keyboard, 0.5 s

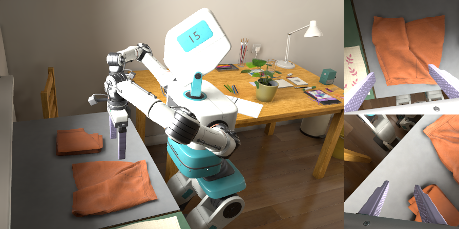R -185 790 1415, 11 99 -8, -56 0 -83, 60. L -148 730 1046, 0 100 0, -36 0 93, 128. Base. Camera 1739, 4 49 87, 100 -8 0

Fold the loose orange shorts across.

L> a37 f42 s43 e1 x36
